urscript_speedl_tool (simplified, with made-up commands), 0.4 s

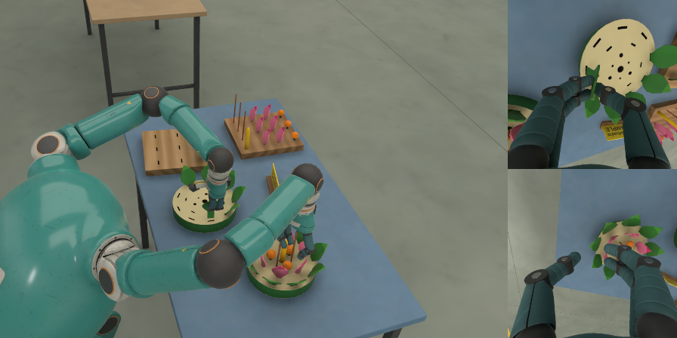R 179 996 872, 0 100 -1, -61 1 79, 34, tips 0 -26 146, 12 25 147, -12 25 147. L -43 1132 1159, -9 96 26, -27 -27 92, 0, tips 0 9 145, 12 -5 146, -12 -7 146. Base. Camera 2024, 5 65 76, 100 -8 0

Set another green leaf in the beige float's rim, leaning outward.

right: speedl(in_tool([0.000, 0.000, 0.000, 0.00, 0.00, 0.00]), a=5)
right: rq_move(187)
right: set_thumb([0.000, 0.000, 0.000])
right: set_index([0.000, 0.000, 0.000])
right: set_middle([0.000, 0.000, 0.000])
left: speedl(in_tool([-0.004, -0.013, 0.035, 0.00, 0.00, 0.00]), a=5)
left: rq_move(255)
left: set_thumb([0.000, 0.000, 0.000])
left: set_index([0.000, 0.000, 0.000])
left: set_middle([0.000, 0.000, 0.000])
set_base([0.000, 0.000, 0.000])
